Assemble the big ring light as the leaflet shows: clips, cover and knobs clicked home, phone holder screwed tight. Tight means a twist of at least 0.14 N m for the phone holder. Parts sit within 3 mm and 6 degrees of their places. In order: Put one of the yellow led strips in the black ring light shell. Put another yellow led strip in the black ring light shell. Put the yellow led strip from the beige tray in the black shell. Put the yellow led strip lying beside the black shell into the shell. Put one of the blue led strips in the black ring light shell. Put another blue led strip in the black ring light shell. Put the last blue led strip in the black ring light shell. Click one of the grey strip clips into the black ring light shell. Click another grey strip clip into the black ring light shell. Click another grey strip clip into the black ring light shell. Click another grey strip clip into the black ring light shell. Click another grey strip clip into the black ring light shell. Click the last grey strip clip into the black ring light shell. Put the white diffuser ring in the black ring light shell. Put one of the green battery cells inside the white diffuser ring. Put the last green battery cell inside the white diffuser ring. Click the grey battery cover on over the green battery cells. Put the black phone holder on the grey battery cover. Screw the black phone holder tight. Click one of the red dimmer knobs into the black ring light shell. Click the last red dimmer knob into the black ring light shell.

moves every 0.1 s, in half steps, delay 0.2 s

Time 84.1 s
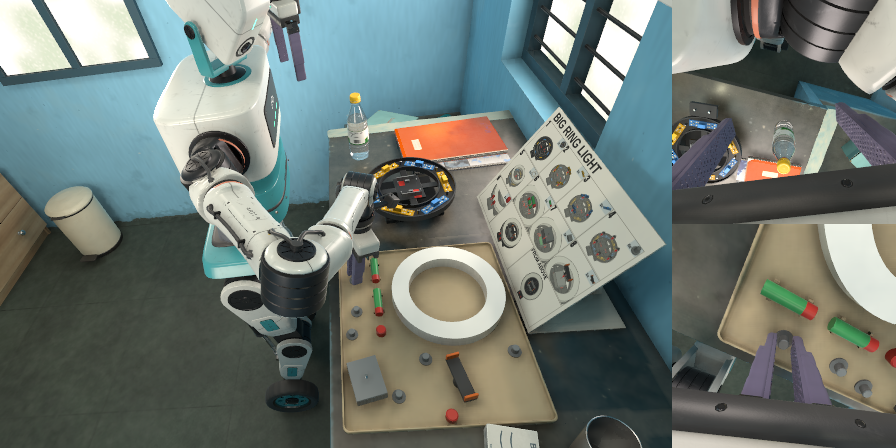C545 R488694392489599495536500407013e474604328 L457616509500600500459500591128e451580577

hold
R503482508
R508464521
R520458552500500500500e547466543
R531460583
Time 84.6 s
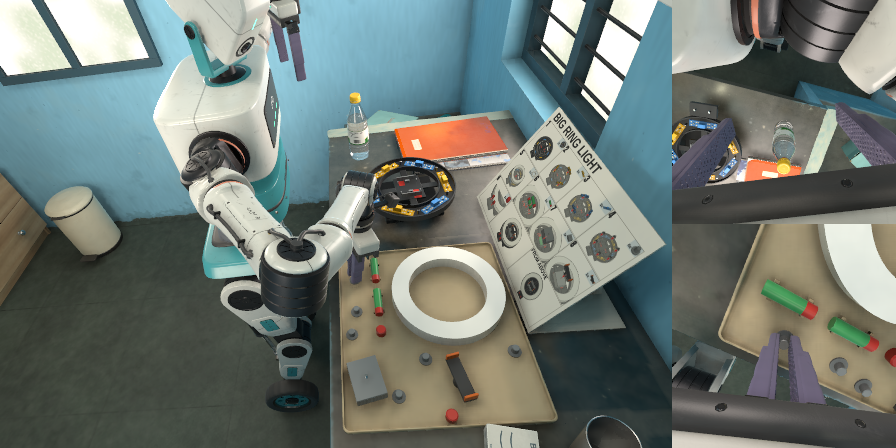C545 R488693393489599496536500407012e474603328 L457616509500600500459500591128e451580577

R541462603
R543464614
R544464615
R543464614
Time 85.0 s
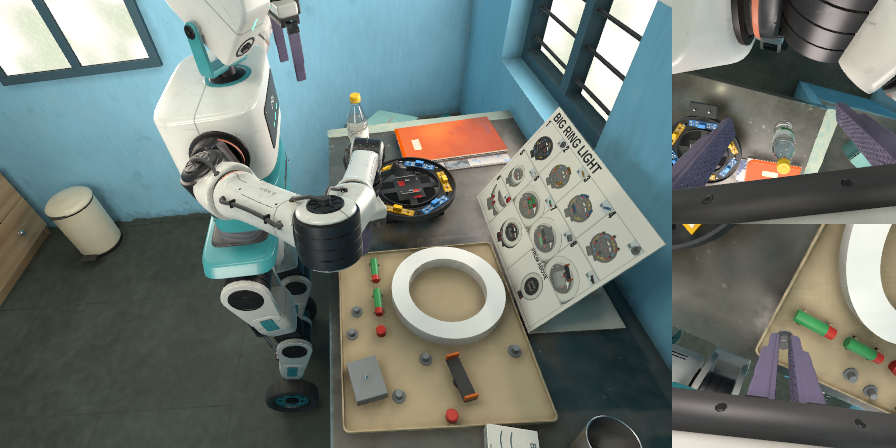C545 R494684409489599495536499407012e488596342 L457616509500600500459500591128e451580577

R540470606e541482596
R537480594
R528494568
R518508539
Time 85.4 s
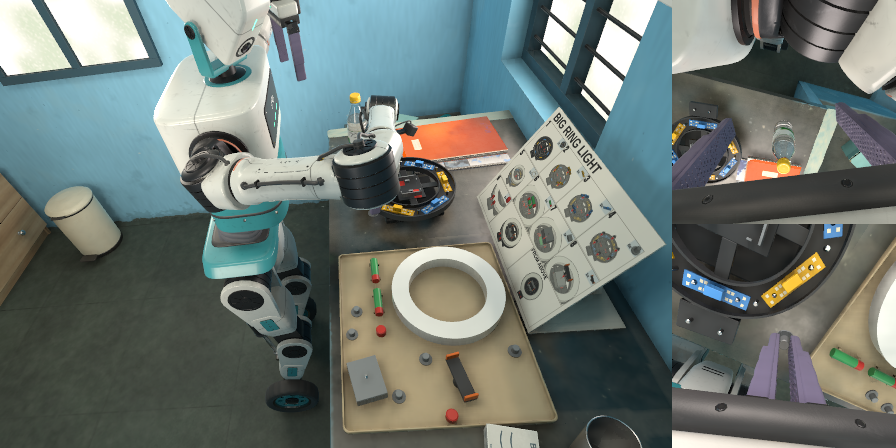C545 R503676434488599495536499407012e501592365 L457616509500600500459500591128e451580577

R510508518
R503504505
hold
hold
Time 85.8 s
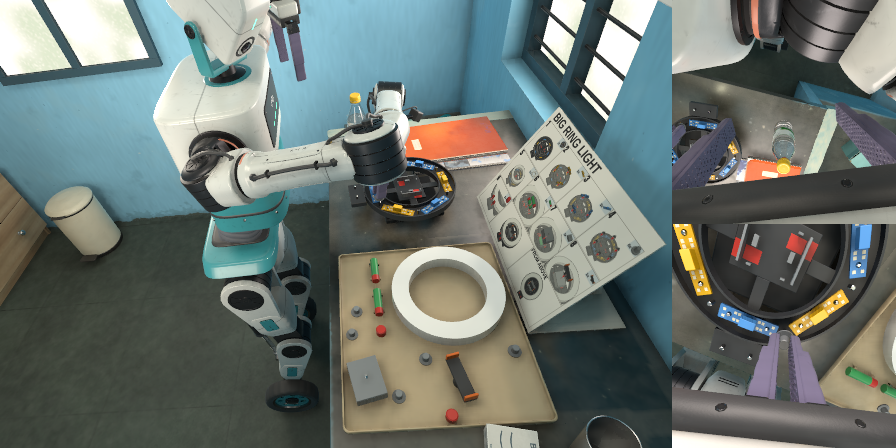C545 R507676445488599495536500407012e504592375 L457616509500600500459500591128e451580577

hold
hold
R500510500
R500520500
R499522498500502500500
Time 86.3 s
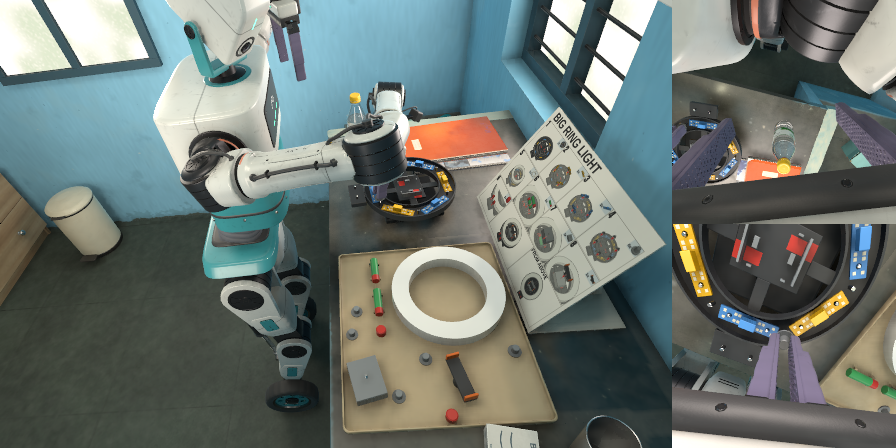C545 R507677445489599496536500407012e504593375 L457616509500600500459500591128e451580577

R499520498
R500518500
R500516500
R500510500
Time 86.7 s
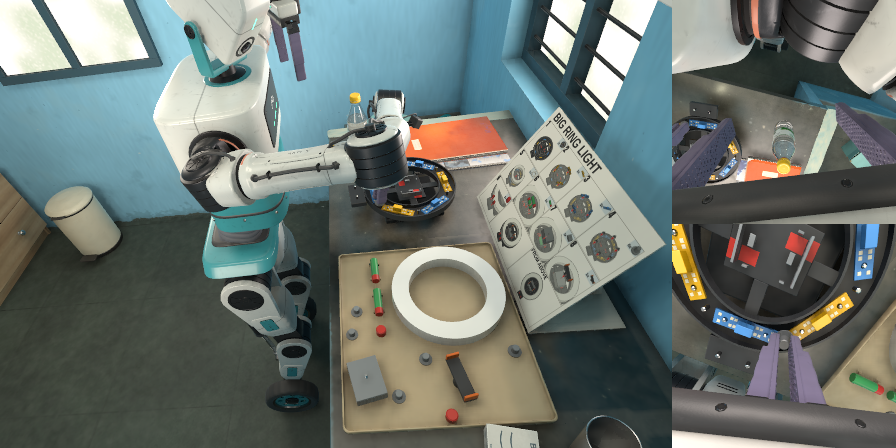C545 R507681445489599496535500406012e504595375 L457616509500600500459500591128e451580577

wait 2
R502502499
R502498499
hold
R502496499
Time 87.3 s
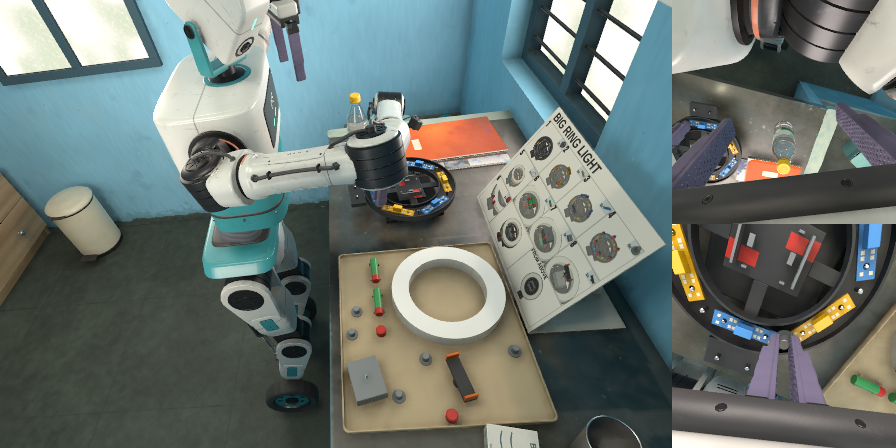C545 R507682445489599496535500406012e504595376 L457616509500600500459500591128e451580577

hold
hold
R502496499499500498514
R502496499499500498506
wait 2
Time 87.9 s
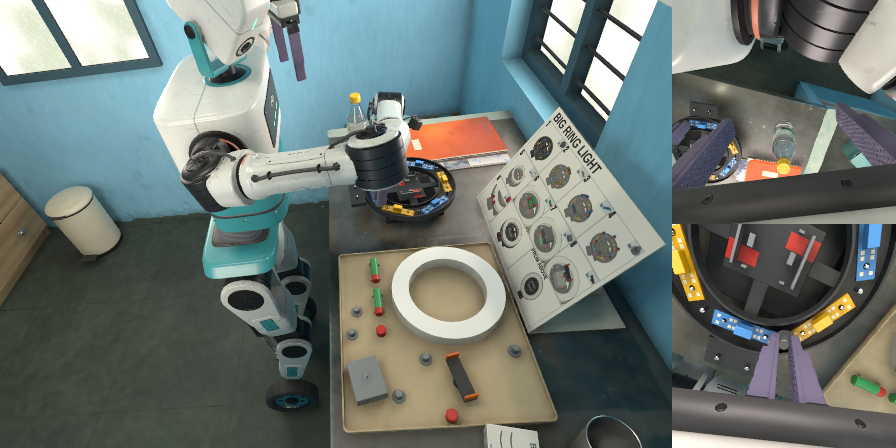C545 R507682445489599496535500406014e504595375 L457616509500600500459500591128e451580577

hold
hold
hold
hold
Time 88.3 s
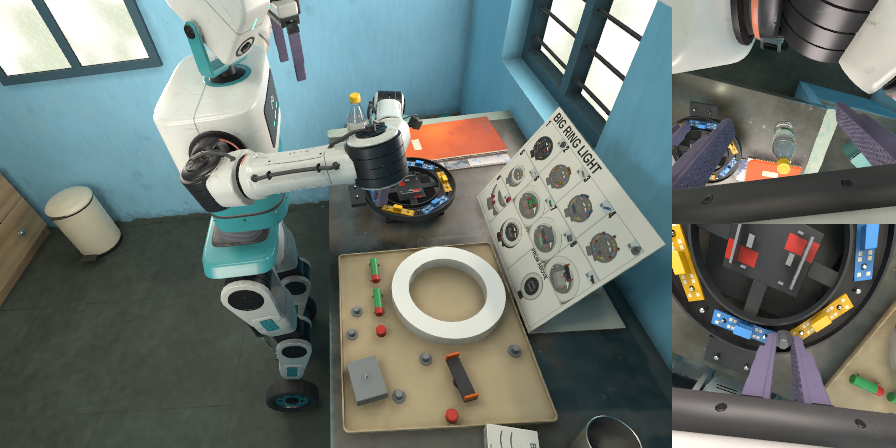C545 R507682444489599496535500406018e504595375 L457616509500600500459500591128e451580577

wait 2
R498490501
R499478498
R498470490
R494472477
R486488449
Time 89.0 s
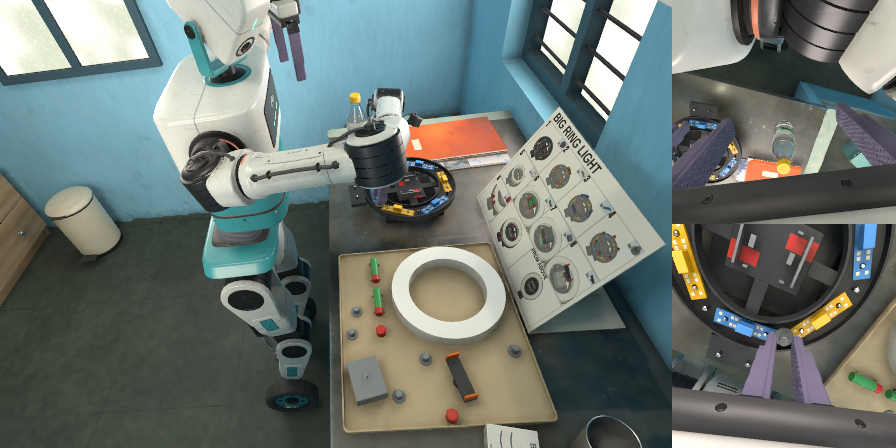C545 R507679444489599496535500406018e504594375 L457616509500600500459500591128e451580577

R479504422500500497500
R474516401502500496500
R471520393502500496500e448504397
R470522391502500496500
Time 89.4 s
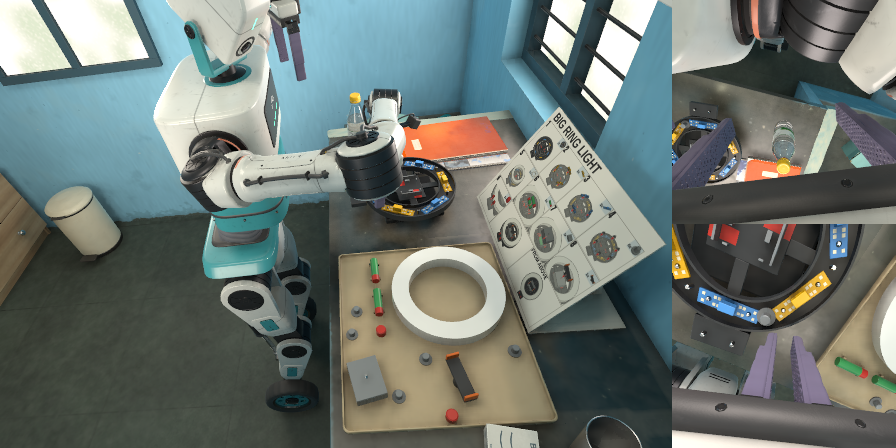C545 R505676434491599496535500406018e500592364 L457616509500600500459500591128e451580577

R471524389499500496500
R471524389499500496500
R471524389499500496500
R471524389499500496500
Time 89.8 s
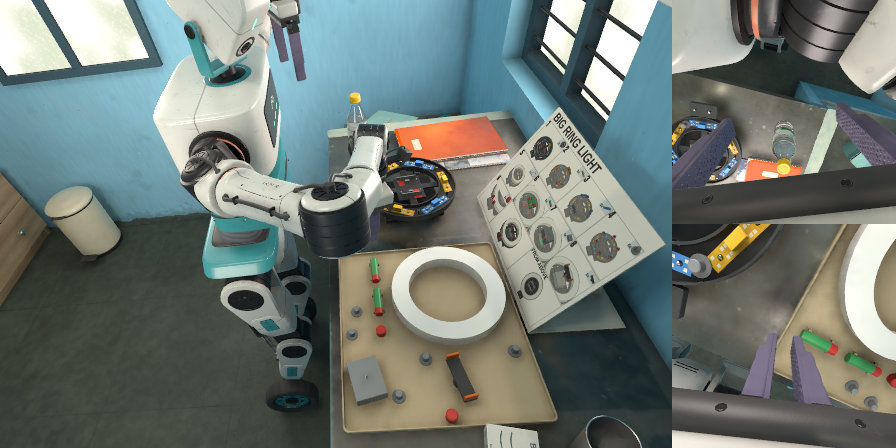C545 R498681410494600498535500406018e486595340 L457616509500600500459500591128e451580577

R472524390500500497500
R474520401500500497500
R477518416499500496500
R484514438
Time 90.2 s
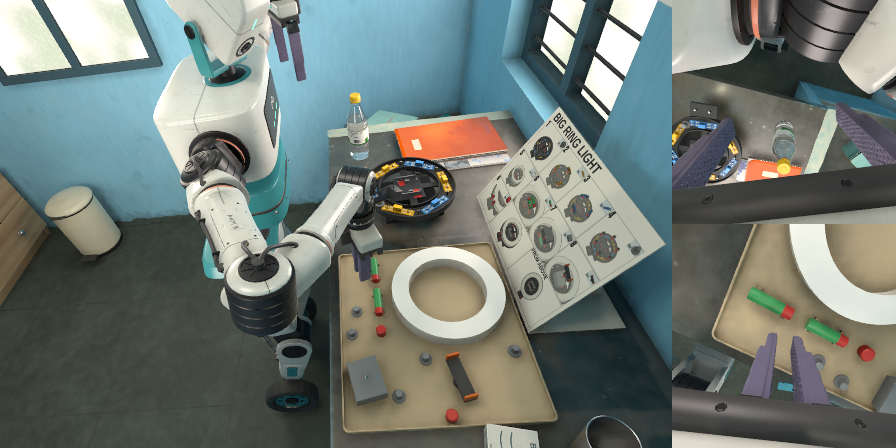C545 R492686385498600500535501406018e460605320 L457616509500600500459500591128e451580577

R488510459
R495504479
hold
R502500499
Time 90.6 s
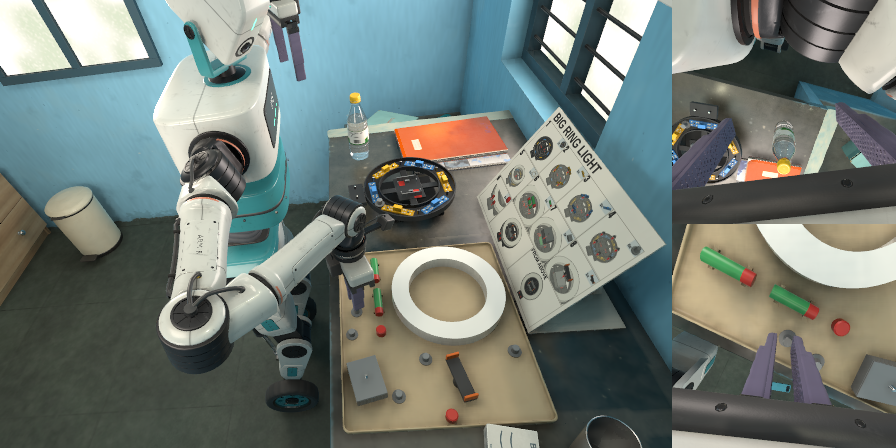C545 R488689372500600500535500406018e440612314 L457616509500600500459500591128e451580577

hold
R500502500
R500510500
R500520500
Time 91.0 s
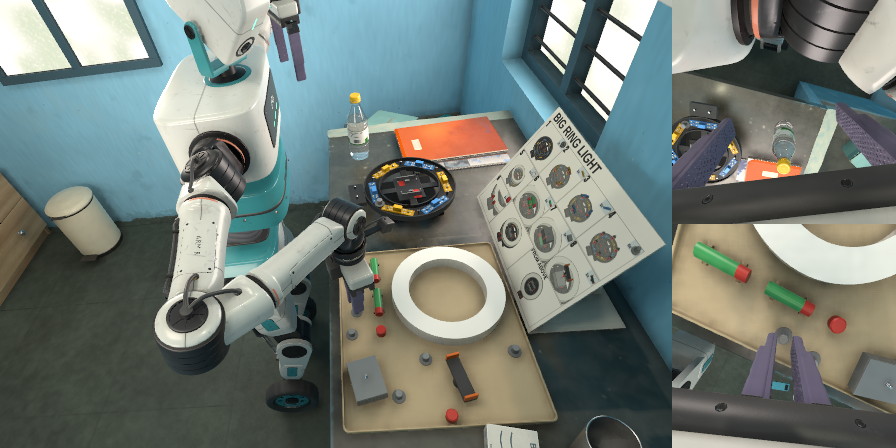C545 R488690371500600500535500406018e440612314 L457616509500600500459500591128e451580577

R500524500
R500520500
R500512500
R500504500502498499500
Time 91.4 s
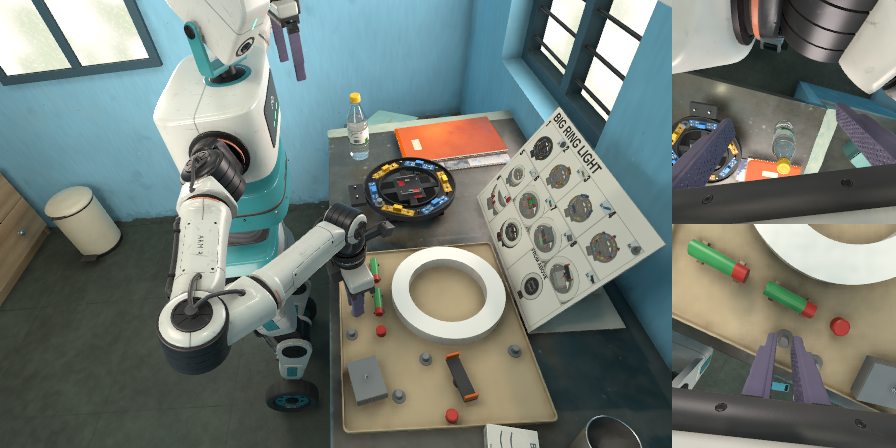C545 R488693371500600500535500406018e441612314 L457616509500600500459500591128e451580577

hold
R500498500500500500482
hold
hold
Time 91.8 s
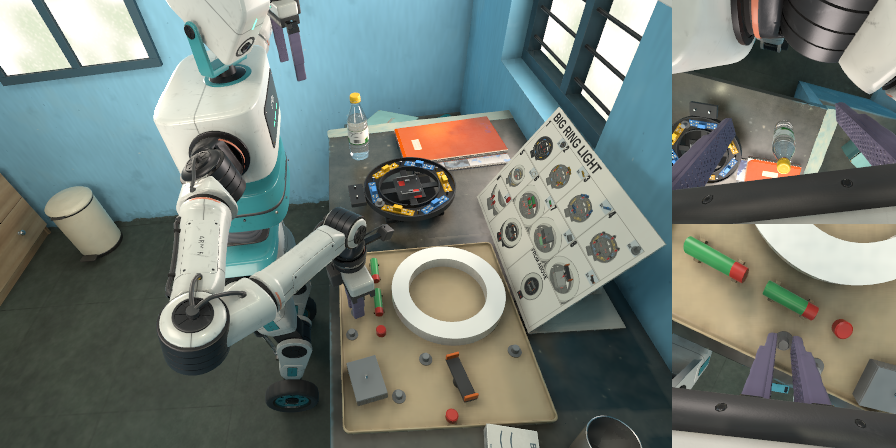C545 R488695371500600500536500407018e440612314 L457616509500600500459500591128e451580577

hold
hold
hold
hold
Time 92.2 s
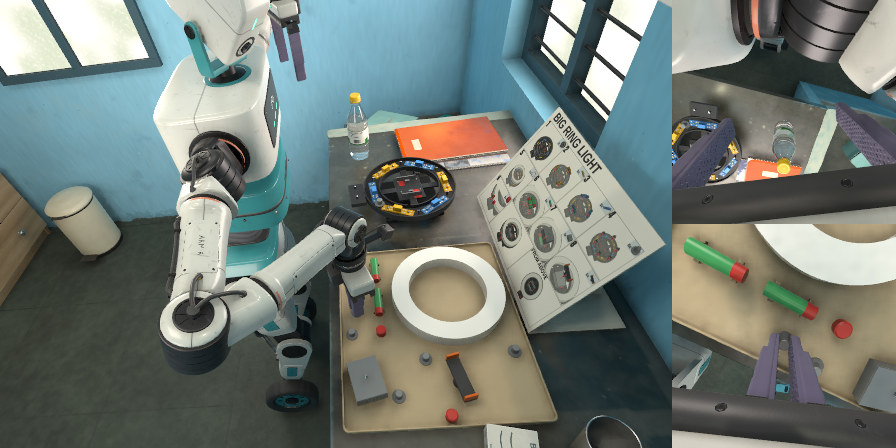C545 R488695371500600500535500406013e441612314 L457616509500600500459500591128e451580577

hold
R503484505
R510468515500496500500
R529464541500480500500
R546468565500460500500
R559472583500448500500e625450546
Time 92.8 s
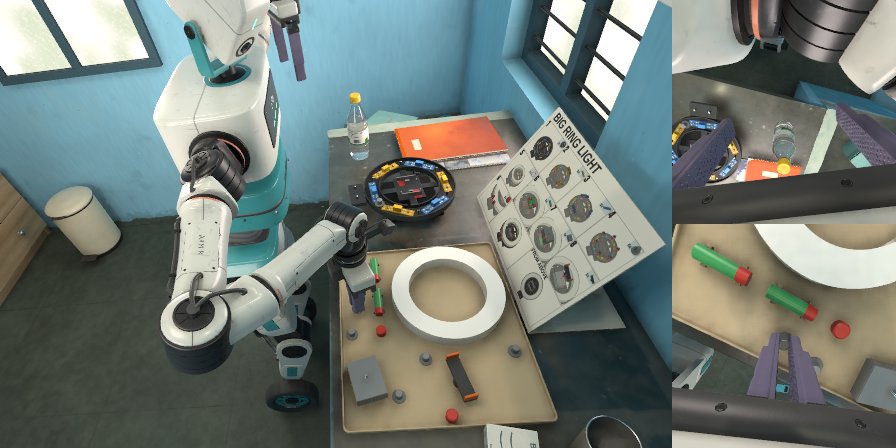C545 R489691372500600500537500407012e442611315 L457616509500600500459500591128e451580577

R564474594500442500500e627450560
R566474598502440499500e614454572
R566476598503440500500
R568474597502440499500
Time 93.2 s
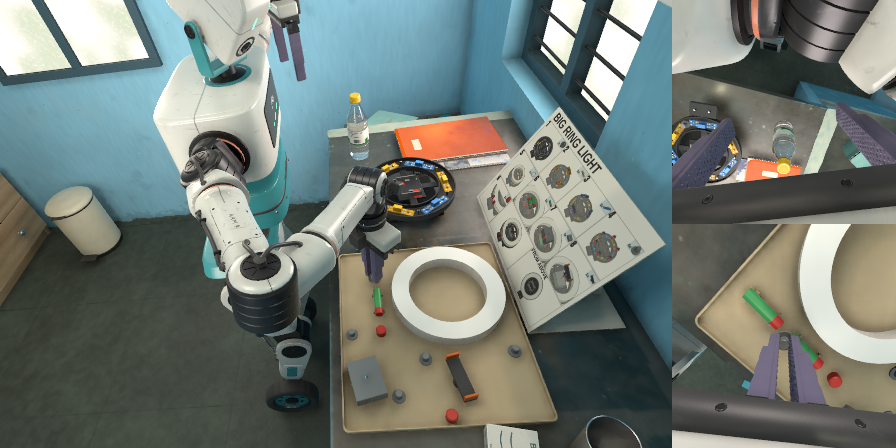C545 R501684389500600499567499426012e468602324 L457616509500600500459500591128e451579577

R565476596502440499500
R567476595502440499500
R565476593502440499500
R561482587502446499500
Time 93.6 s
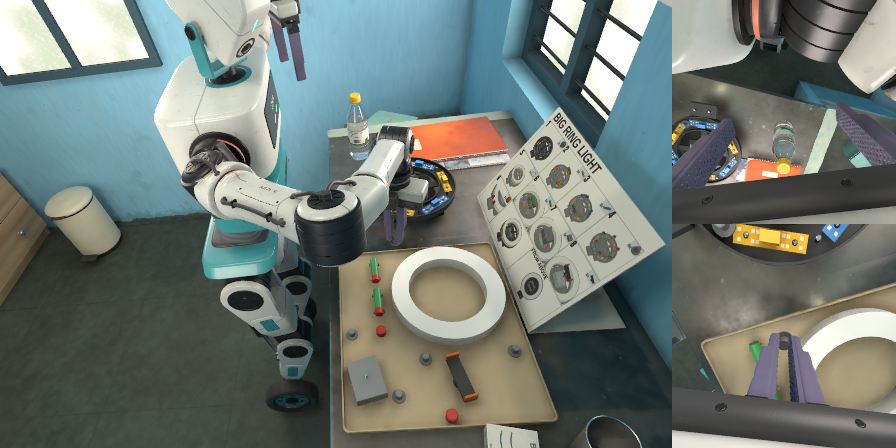C545 R516679411500600499593500464012e489595343 L457616509500600500459500591128e451580577

R552492574502456499500
R536502551502472499500
R522512528500486497500e512502528
R511510512
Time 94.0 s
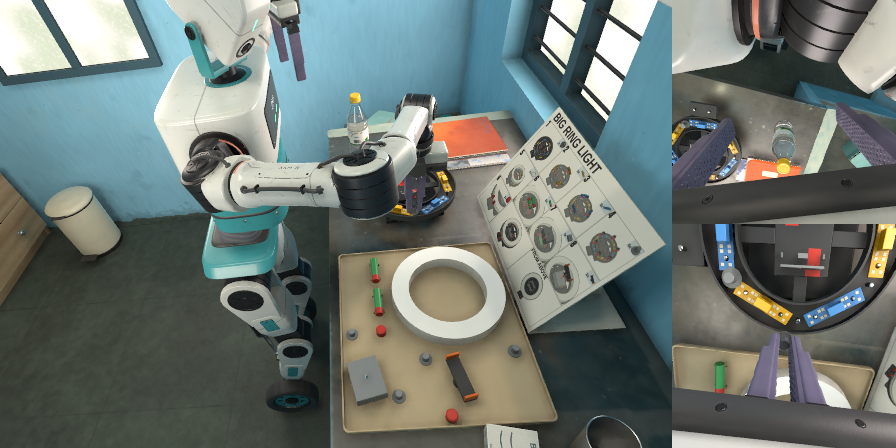C545 R528675430499600499600501504012e500595362 L457616509500600500459500591128e451580577

R505504504502500499500
hold
hold
R499510498
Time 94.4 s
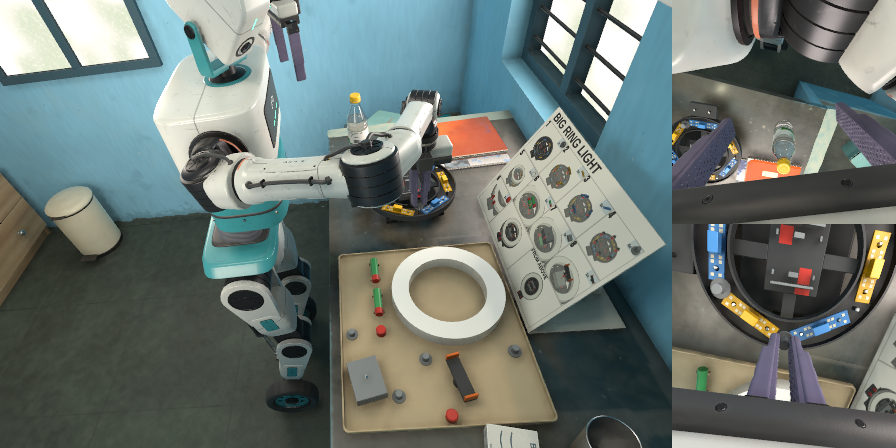C545 R531677434500600500599500510012e502596366 L457616509500600500459500591128e451580577

R499520498
R499522498
R500520500
R500518500
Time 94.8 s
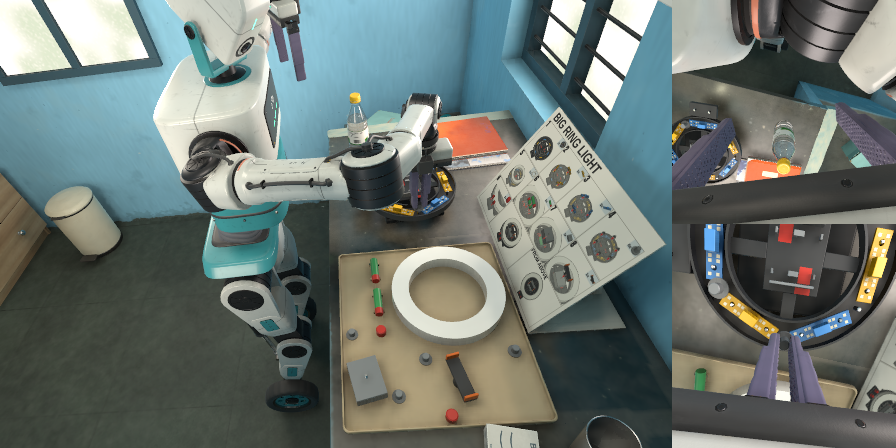C545 R531679434500600500599500510012e502597366 L457616509500600500459500591128e451580577

R500516500
R500510500
hold
hold
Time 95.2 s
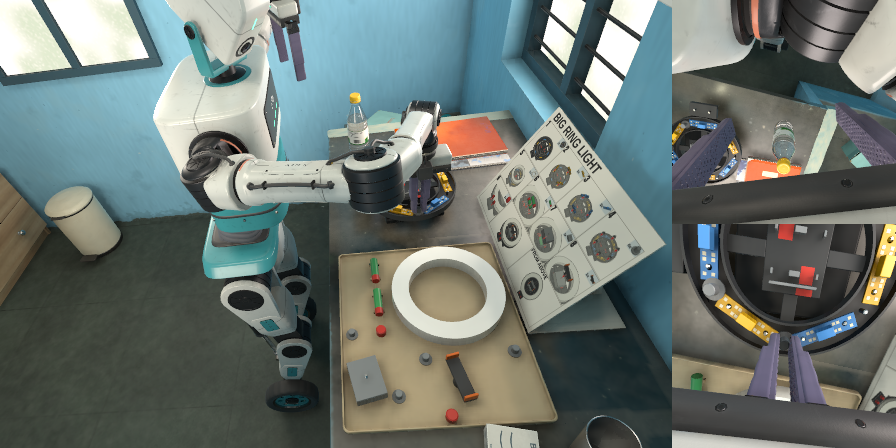C545 R531682434500600500599500510012e502599366 L457616509500600500459500591128e451580577

R502502499
R502498499
hold
hold
R502496499499500498514
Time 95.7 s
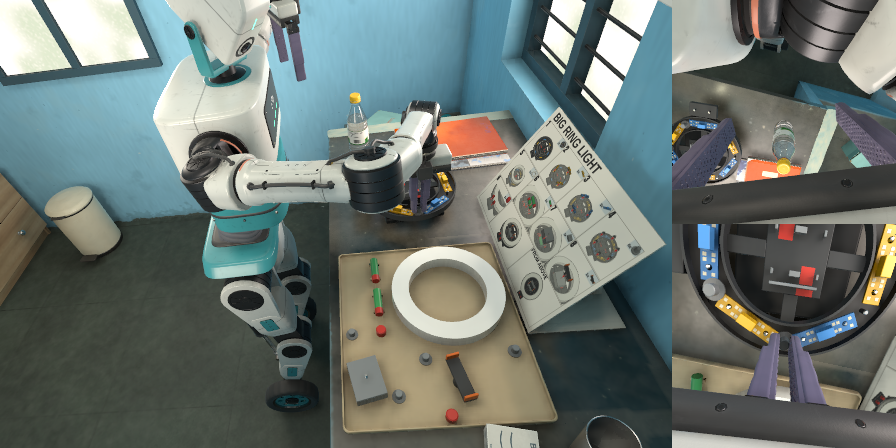C545 R531682434500600500599500510012e502599366 L457616509500600500459500591128e451580577

R502496499499500498507
hold
hold
hold
hold
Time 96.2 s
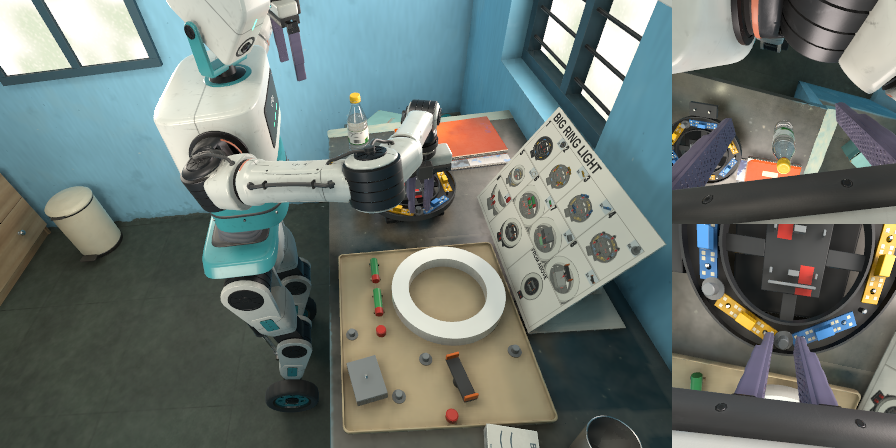C545 R532682434500600500600500510026e502598366 L457616509500600500459500591128e451580577

hold
hold
R498490501
R499478498
R494470487500498500500
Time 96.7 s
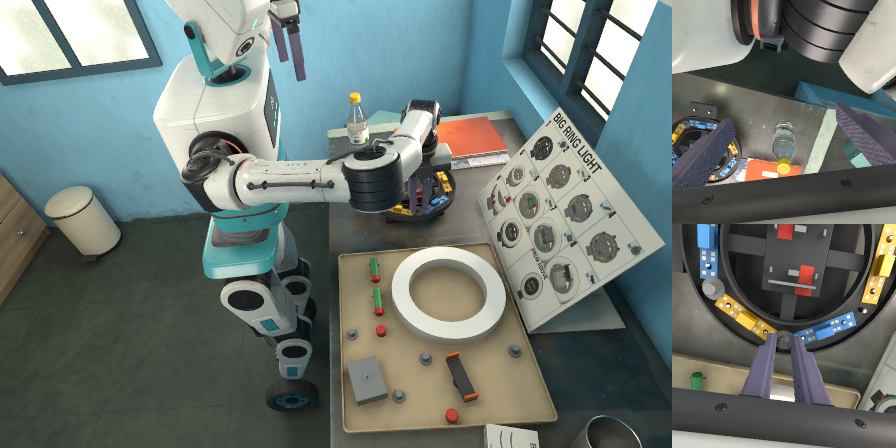C545 R531682434500600500600500510019e502598366 L457616509500600500459500591128e451580577

R483472473500494500500
R465488444501478502500
R449504416501460502500
R438516397500448500500e441504402
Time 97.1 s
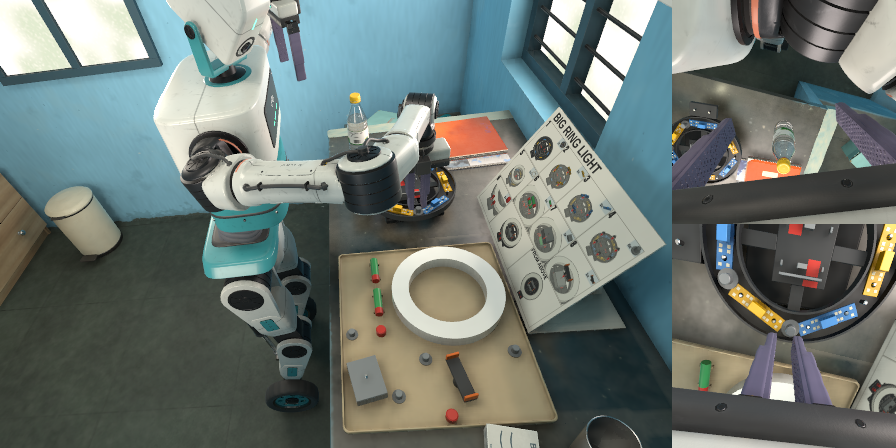C545 R529676429501600500599499514019e501596363 L457616509500600500459500591128e451580577

R435520389498444501500
R434522388498444501500
R431524387498444501500
R431524387498444501500
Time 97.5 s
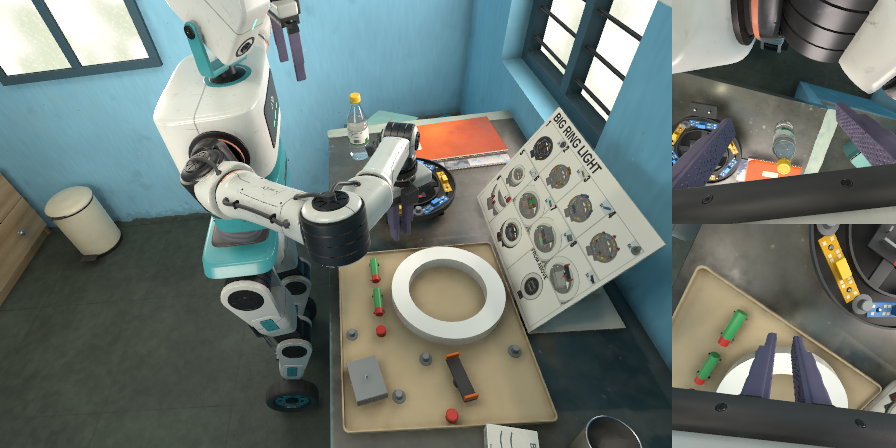C545 R515679407501600500586499551019e488597342 L457616509500600500459500591128e451580577

R432524386498444501500
R432524386498444501500
R432524389497444502500
R438522397497448502500
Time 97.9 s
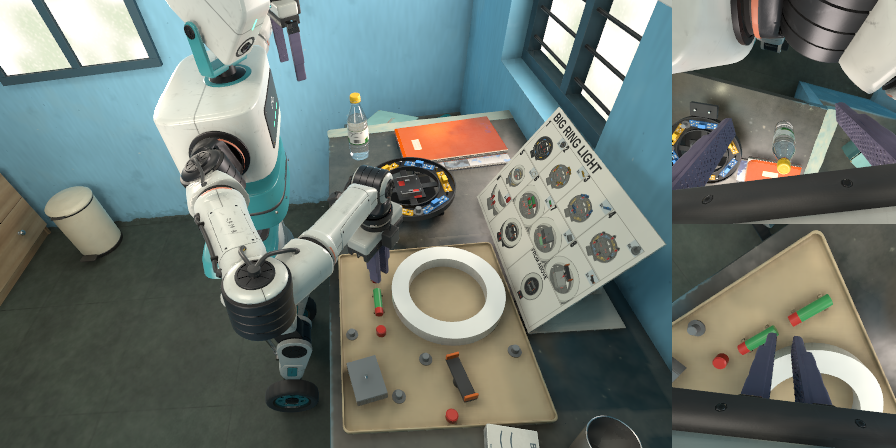C545 R501684382501600501557498582019e463605321 L457616509500600500459500591128e451580577

R445520407497454502500
R458514429498466501500
R473510451498478501500e440524505
R487506475498488501500e473516504
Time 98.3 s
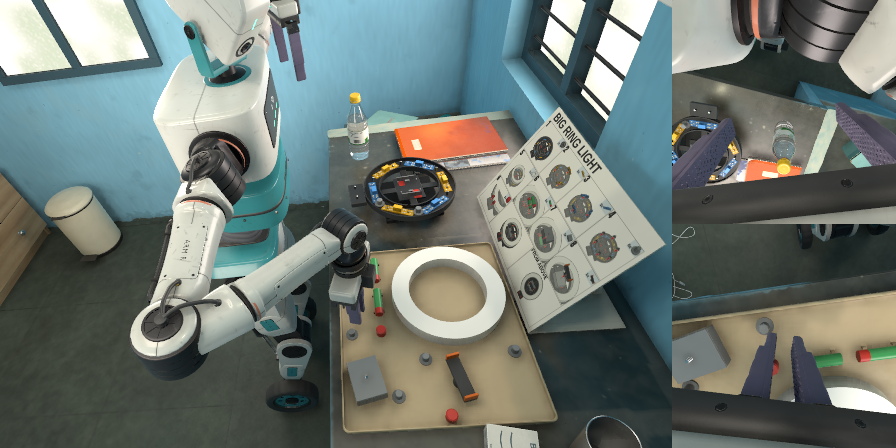C545 R488689361501600501523499597019e432614314 L457616509500600500459500591128e451580577

Re496500501
R499500498
hold
R500502500
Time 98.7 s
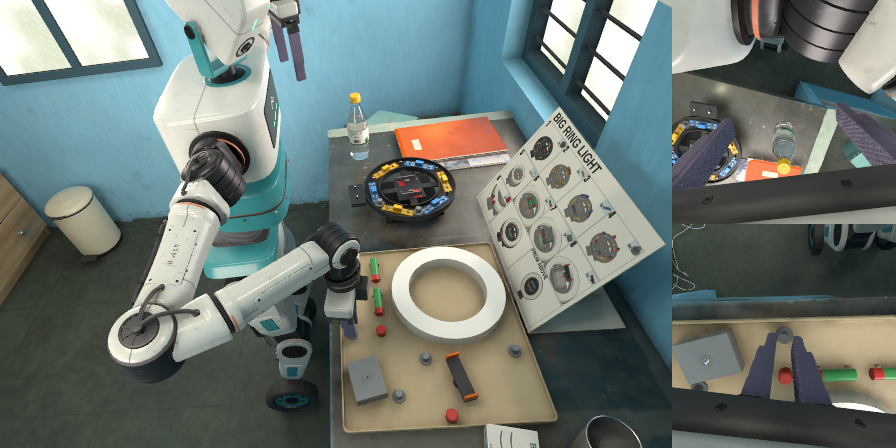C545 R485690357500600501515499599019e423617314 L457616509500600500459500591128e451580577

R500510500
R500520500
R501524502
R500520500
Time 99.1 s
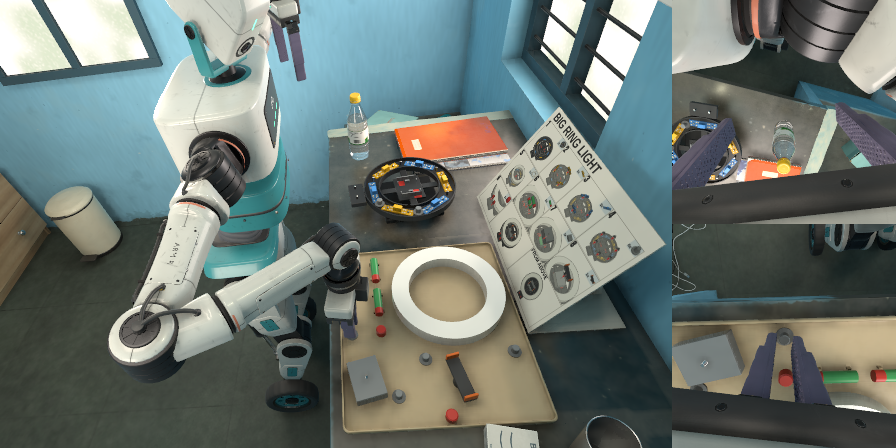C545 R485691357500600500516500599019e423616314 L457616509500600500459500591128e451580577

R500510500
hold
hold
R500500500498500501481
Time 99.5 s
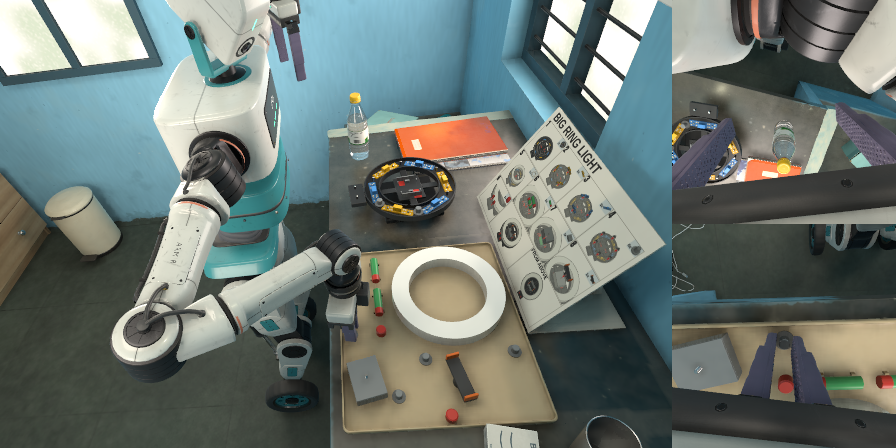C545 R485694357500600500516500599019e424616314 L457616509500600500459500591128e451580577

hold
hold
hold
hold
hold
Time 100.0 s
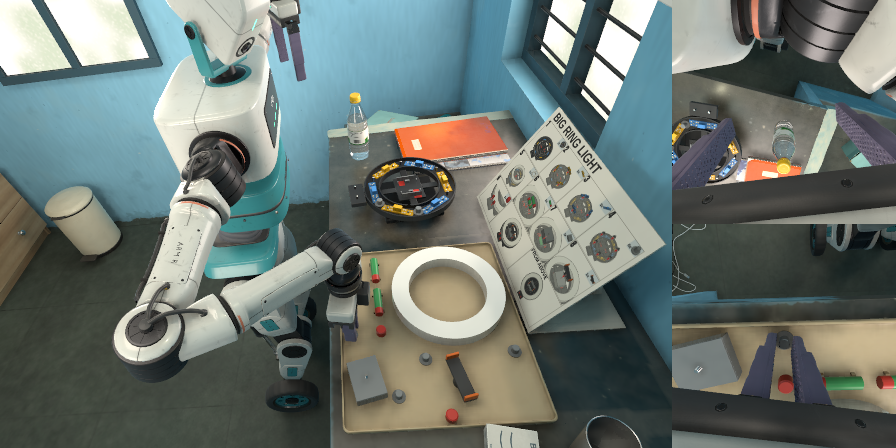C545 R485694357500600500516500599019e425616314 L457616509500600500459500591128e451580577

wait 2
R503480505
R510460515
R531458544500504500500
R553464573500506500500
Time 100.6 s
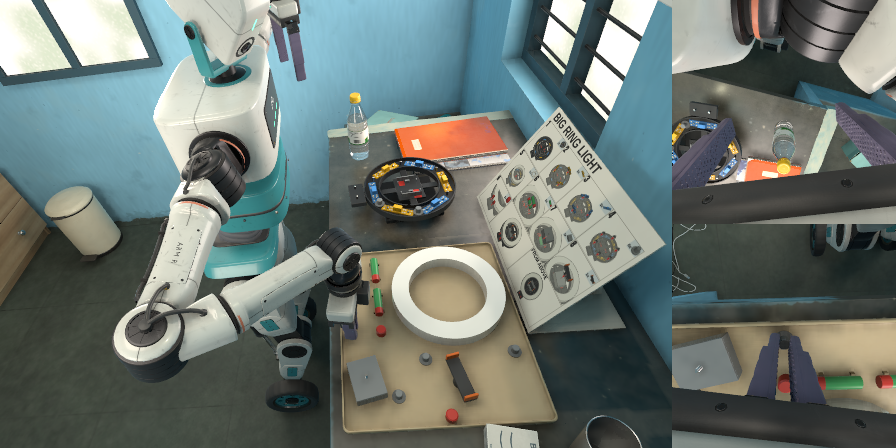C545 R485693357500600500516500599013e425616314 L457616509500600500459500591128e451580577

R570474593500508500500
R577480602502508499500e646450534
R578484604502508499500e642448552
R578484604502508499500
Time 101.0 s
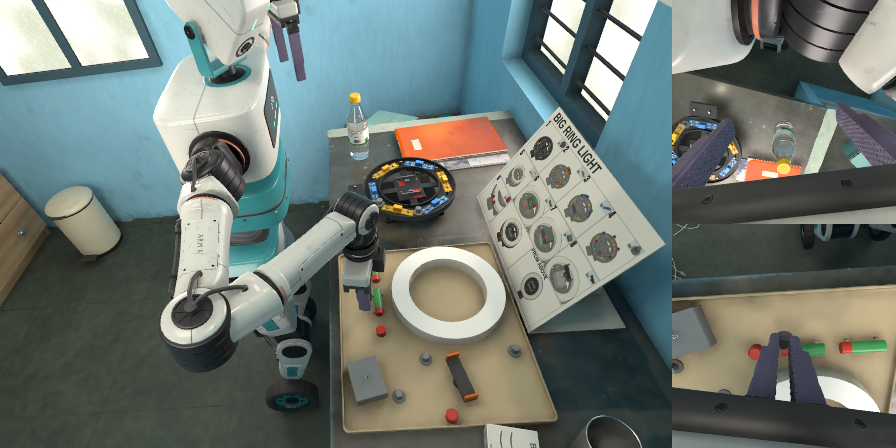C545 R496685371500600499520501598013e447610316 L457616509500600500459500591128e451580577

R577484607503510500500
R579484606503510498500
R579484606503508498500
R578484604502508499500e582482599
